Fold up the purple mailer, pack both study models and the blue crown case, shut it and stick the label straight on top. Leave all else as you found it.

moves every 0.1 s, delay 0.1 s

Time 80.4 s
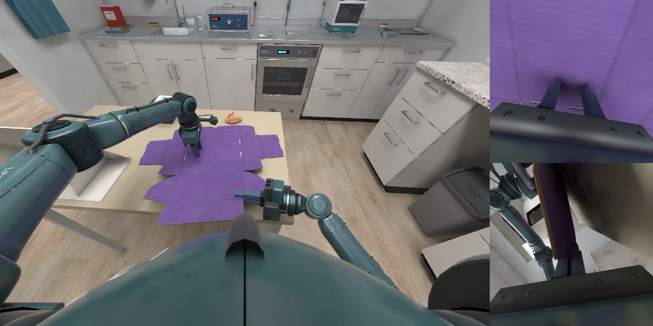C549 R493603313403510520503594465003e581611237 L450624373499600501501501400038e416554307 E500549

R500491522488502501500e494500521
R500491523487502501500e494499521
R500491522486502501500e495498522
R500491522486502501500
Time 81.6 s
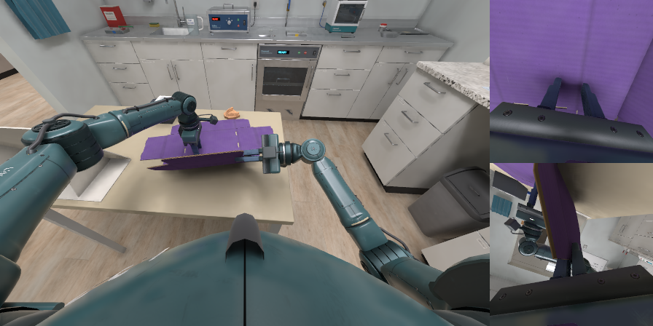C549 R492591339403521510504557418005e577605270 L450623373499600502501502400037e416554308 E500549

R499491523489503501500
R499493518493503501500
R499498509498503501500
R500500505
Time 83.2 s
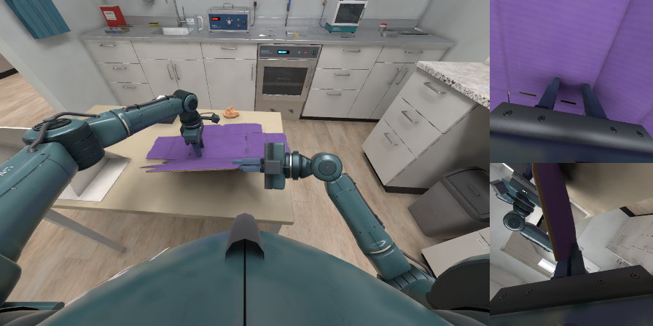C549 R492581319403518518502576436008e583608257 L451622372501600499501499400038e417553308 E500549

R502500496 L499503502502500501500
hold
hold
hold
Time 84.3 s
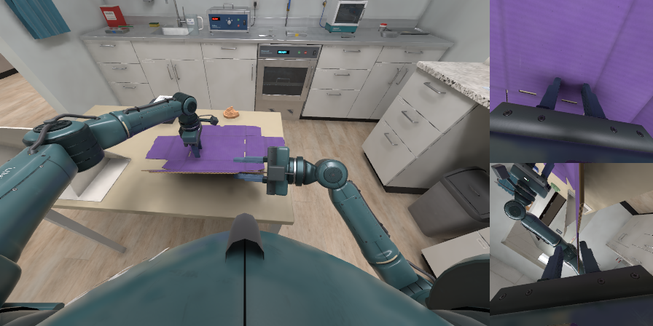C549 R493580317403515518500578437031e584608253 L450624372499600500501500400038e416554307 E500549

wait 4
R500501501499500500497 L500500501
R498507504496500499497 L500491501
R495513507493501499500 L500483501
R494515507492502499500 L500486501
R495515506492502499500
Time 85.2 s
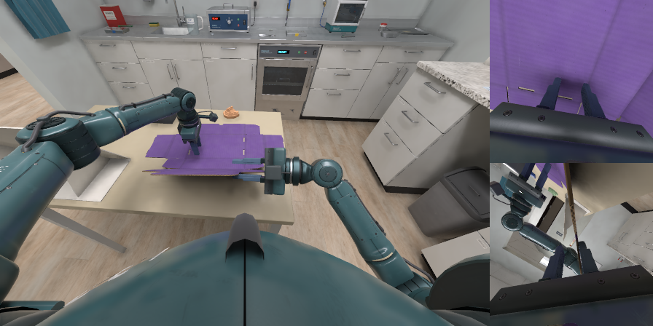C549 R492584319403517518500573432028e583609254 L450619372499600501501501400038e415552307 E500549

R495515507492501500500
R495515507492501500500
R496509504495501499500
hold
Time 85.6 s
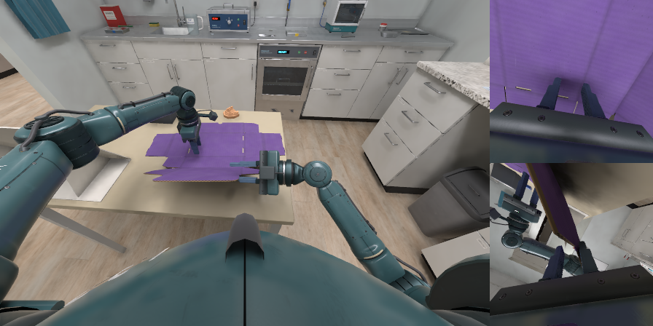C549 R489590322404520518499565424028e581609254 L450619372499600501501501400038e415552307 E500549

hold
R500500500500500500472
hold
hold
hold
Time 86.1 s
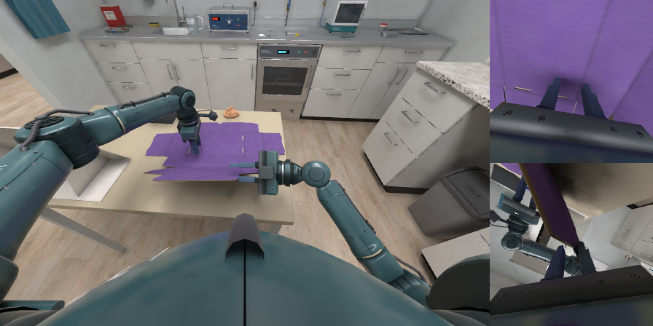C549 R489590322404520518499564423019e581609255 L450619372499600501501501400038e415552307 E500549

hold
hold
hold
hold
hold
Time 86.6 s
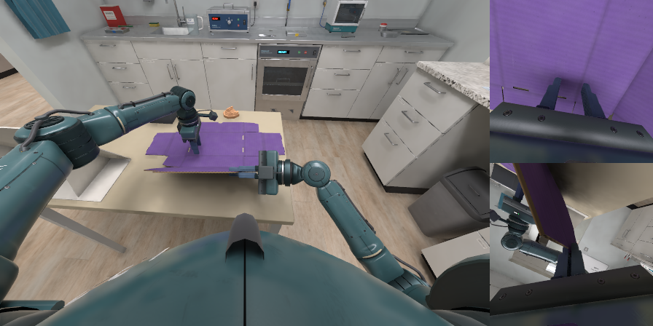C549 R489590322404521518500565424003e581609255 L450619372499600501501501400038e415552307 E500549

R501500500
hold
R501500499
hold
R500500500
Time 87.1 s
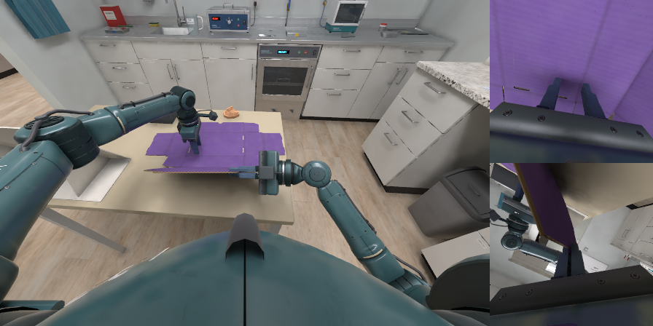C549 R489590322404520518500565424003e581609255 L450619372499600501501501400038e415552307 E500549

hold
R501500498 L501500499
R510500488 L509500494
R519500478 L518501489
R522500473 L522501487500501500500
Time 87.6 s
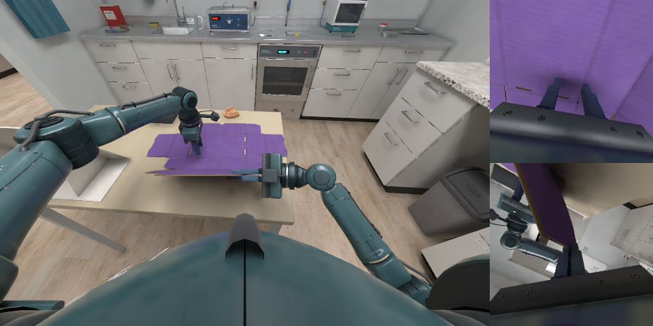C549 R493590318404521518500565424003e583609252 L453619371499600501501501400038e415552307 E500549

R522500473e518496468 L522501487
R522500473499500501500 L522500487
R523500472 L522500487
R523500472 L522501487
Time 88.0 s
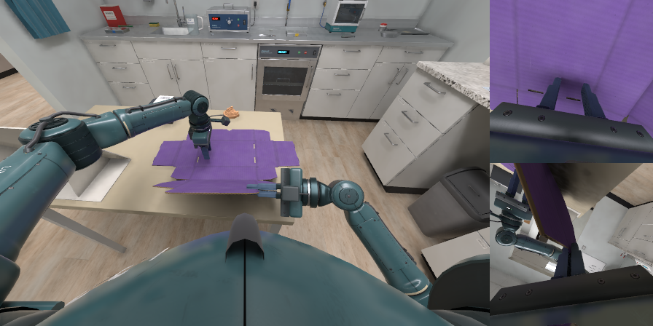C549 R502590306404520518499565424003e592607239 L463619365499600501500501400038e416553307 E500549

R522500473 L522501487500501500500
R522500473499500500500 L522501487e507499503
R522500473 L522501487499501499500e507497503
R523500472499501500500 L522501487e508501502
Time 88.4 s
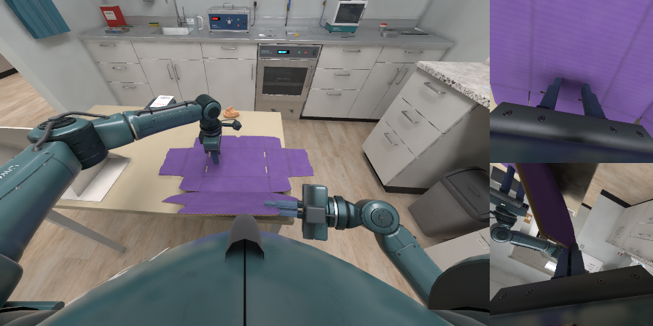C549 R512590293404520518500564424003e601600223 L473620359499600501499501400038e419553308 E500549

R521500474 L519502489
R512501484 L512505493
L505509498
L501510500
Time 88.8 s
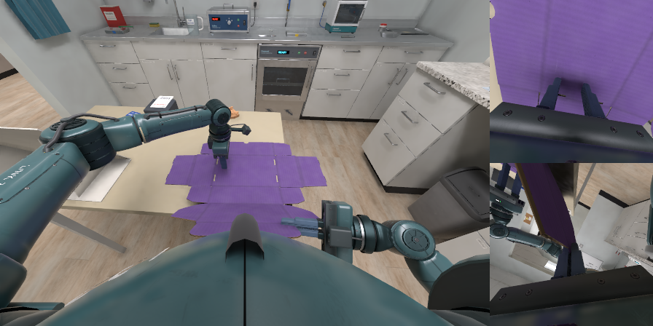C549 R519590285404521518499564423003e605592208 L479621355500600500499500400038e422554309 E500549

R500500501 L500510500
L500510500
L499511500
L499512500
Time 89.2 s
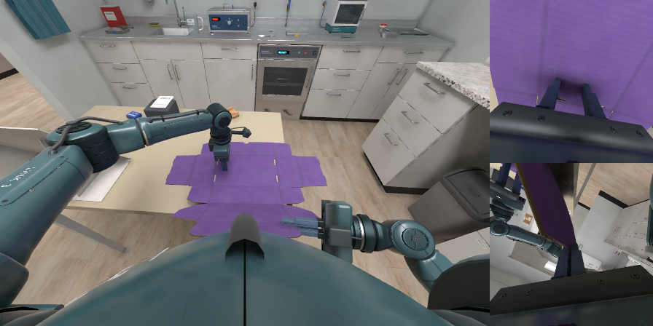C549 R519590285404521518500564424003e605592209 L480624356500600500499500400039e423556309 E500549

hold
hold
L500504502
L500497506
L500496515
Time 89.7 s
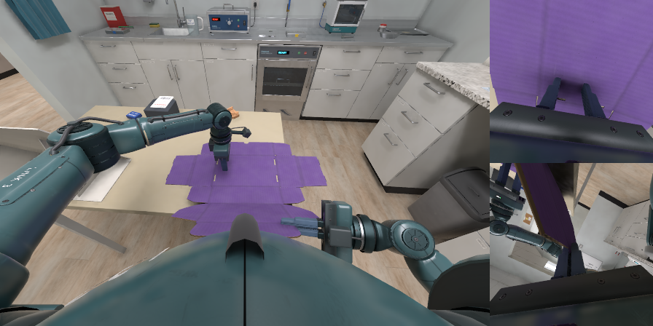C549 R519590285404521518500564424003e605592209 L480624356500600499499499400039e423556309 E500549

L501499520
L501506514
R500500500500500501511 L500512505
L499511501
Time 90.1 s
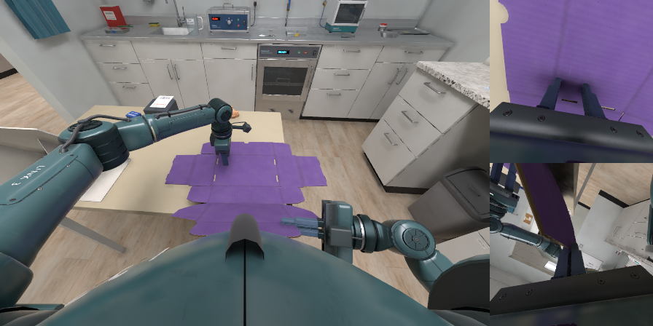C549 R519590285404521518499564423003e605592208 L480624362500600500499500400039e428556310 E500549

hold
R500501502499500500500
hold
R501505505
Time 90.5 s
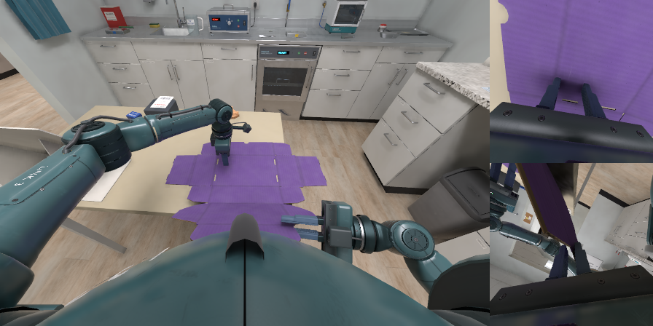C549 R519590285404520518499564423014e605592209 L480624362500600500499500400039e428556310 E500549

R501509509
R501510510
R501510509
R500507507
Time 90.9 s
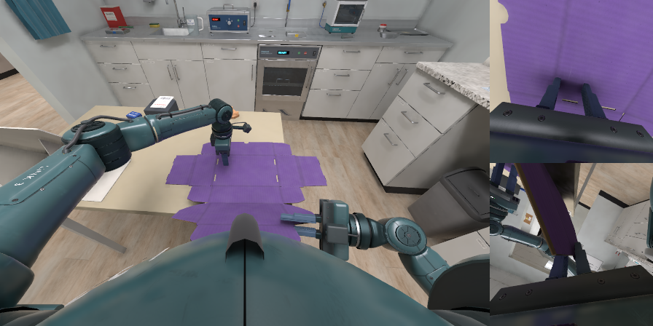C549 R519593287404520518499564423014e604594211 L480624362500600500499500400039e428556311 E500549

hold
R500501503
R500501502500500501486
hold
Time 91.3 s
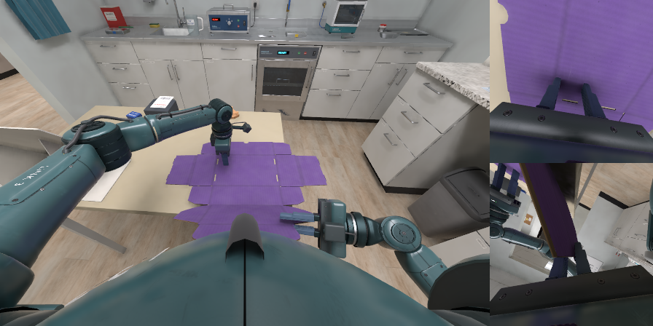C549 R519595289404521518499564423014e604594211 L480624363500600500499500400039e428556311 E500549

hold
hold
hold
hold
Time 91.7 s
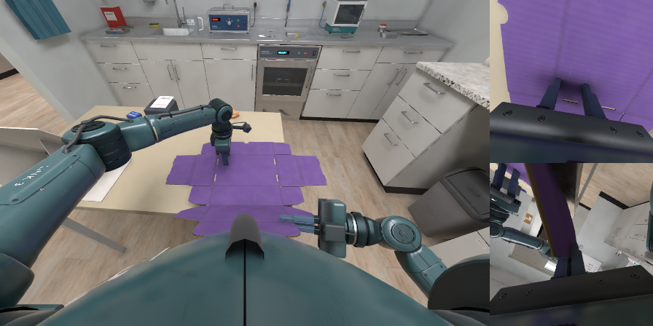C549 R519595289404521518499565424003e604594211 L480624363500600500499500400039e428556311 E500549

R500505496505500500500
R501510491511500500500
R501512488513500500500
R501513488513501500500
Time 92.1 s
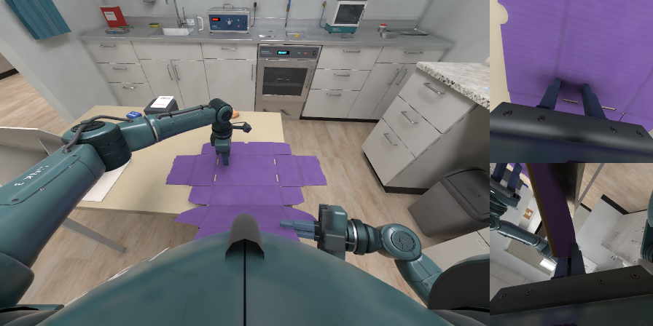C549 R519597286404518520500574433003e602594207 L480624363500600500499500400039e428556310 E500549

R501515489513501500500
R500516490513500499500
R500516490513500499500
R501516490513500500500
